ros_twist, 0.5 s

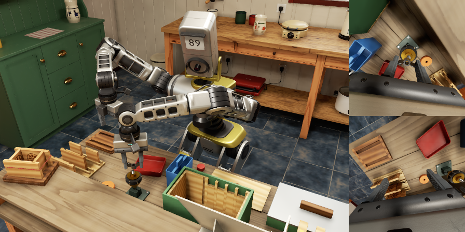R 421 -179 991, 0 0 -100, 0 100 0, 101. L 511 20 957, 0 0 -100, 67 -74 0, 44. Base. Camera 1100 675 1687, -67 -53 -52, -61 79 -2

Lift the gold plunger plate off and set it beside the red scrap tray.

right_twist: {linear: {x: 0.102, y: 0.205, z: -0.008}, angular: {x: 0.00, y: 0.01, z: 0.00}}
right_gripper: {position: 0.060}
left_twist: {linear: {x: -0.159, y: 0.205, z: 0.058}, angular: {x: 0.00, y: 0.00, z: 0.00}}
left_gripper: {position: 0.034}
cmd_vel: {linear: {x: 0.000, y: 0.000}, angular: {z: 0.000}}
